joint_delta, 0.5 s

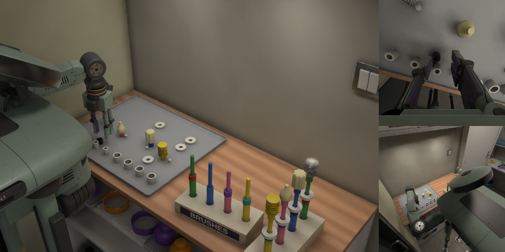R joints -100 105 74 117 69 97 -40, 542 256 61, 0 -1 -100, 35 -94 0, 37. Torso joints 592. Base. Camera -241 -874 993, 60 56 -57, 67 -74 -2

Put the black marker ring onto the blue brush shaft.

R485494507498514496511500 B500500500
